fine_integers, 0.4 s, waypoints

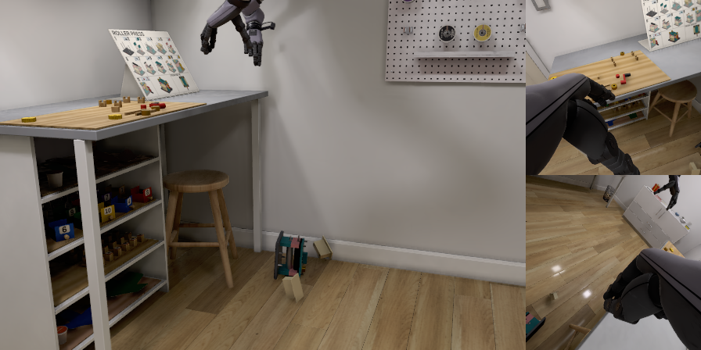R 166 -509 935, 0 0 -100, -10 99 0, 0, tips 16 43 123, 21 55 127, 5 49 124, -11 40 65, -27 37 59. L 159 199 1003, -11 -40 -91, -98 21 3, 96, tips 15 12 123, 26 -105 124, 5 -106 125, -16 -106 122, -40 -102 103. Base. Camera -93 1647 998, 11 -96 -24, -99 -11 -1
16603,-50856,93520,1583,-31328,44,0,1600,4252,12310,2104,5458,12684,500,4892,12445,-1130,3983,6534,-2697,3723,5887,15947,19928,100295,17408,-21496,3516,9600,1503,1198,12309,2592,-10544,12443,500,-10620,12530,-1612,-10633,12168,-3973,-10203,10318,0,0,0

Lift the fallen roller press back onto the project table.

16716,-50799,95414,1584,-31404,-13,2341,1483,2629,12417,2210,6705,12613,500,6643,12536,-1177,3983,6592,-2679,3731,5941,15948,19908,100296,17407,-21495,3517,9600,1500,1194,12310,2592,-10540,12445,500,-10616,12531,-1612,-10632,12168,-3972,-10201,10319,6,11,1
